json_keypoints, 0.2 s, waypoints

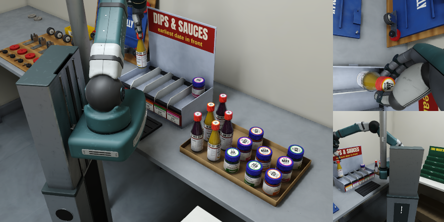R 28 625 290, 17 -38 -91, -24 88 -41, 24, tips 15 27 123, 24 65 125, 7 66 124. Base. Camera 390 -868 963, -14 80 -58, 99 15 -3
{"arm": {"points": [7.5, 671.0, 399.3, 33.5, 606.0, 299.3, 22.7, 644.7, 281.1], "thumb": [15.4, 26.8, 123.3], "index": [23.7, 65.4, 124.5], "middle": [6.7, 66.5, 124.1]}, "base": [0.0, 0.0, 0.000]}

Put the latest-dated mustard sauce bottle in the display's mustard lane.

{"arm": {"points": [10.2, 674.4, 388.0, 34.7, 615.8, 285.1, 27.4, 642.5, 272.7], "thumb": [16.3, 36.3, 121.3], "index": [23.1, 58.1, 123.1], "middle": [6.5, 60.8, 122.1]}, "base": [0.5, 0.0, 0.000]}
